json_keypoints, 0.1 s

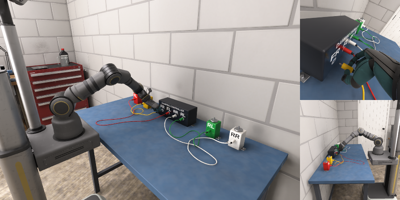R 612 -65 37, 40 -1 -92, -3 -100 0, 3, tips 16 27 90, 16 48 92, 6 38 53. Base. Camera -122 -855 526, 60 72 -34, 76 -65 -2
{"arm": {"points": [564.3, -64.5, 146.8, 612.6, -53.8, 36.8, 611.8, -77.2, 36.7], "thumb": [16.0, 26.9, 90.3], "index": [16.3, 47.9, 91.7], "middle": [5.6, 37.9, 52.5]}, "base": [0.0, 0.0, 0.000]}

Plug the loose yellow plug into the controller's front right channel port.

{"arm": {"points": [583.9, -62.4, 148.6, 627.4, -54.5, 36.6, 626.1, -74.5, 36.5], "thumb": [16.9, 34.1, 87.3], "index": [17.2, 40.2, 87.2], "middle": [5.6, 37.5, 52.9]}}
